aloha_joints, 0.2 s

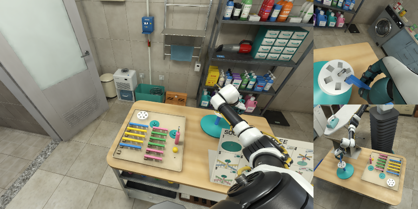R joints 11 53 68 14 -83 84, 343 -717 191, -1 0 -100, -16 -99 0, 6, tips 15 36 124, 22 57 125, 7 57 125, -10 42 56, -22 42 51. Torso joints 440. Base. Head -30 42. Camera 64 -49 790, 64 -37 -67, -50 -87 0
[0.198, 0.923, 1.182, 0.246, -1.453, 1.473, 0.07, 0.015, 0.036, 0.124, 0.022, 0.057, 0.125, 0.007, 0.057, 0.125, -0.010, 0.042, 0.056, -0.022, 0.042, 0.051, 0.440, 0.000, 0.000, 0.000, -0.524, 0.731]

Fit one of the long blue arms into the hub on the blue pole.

[0.206, 0.911, 1.166, 0.233, -1.442, 1.469, 0.00, 0.018, 0.059, 0.115, 0.021, 0.044, 0.120, 0.006, 0.046, 0.119, -0.011, 0.043, 0.056, -0.021, 0.041, 0.052, 0.440, 0.000, 0.000, 0.000, -0.524, 0.732]
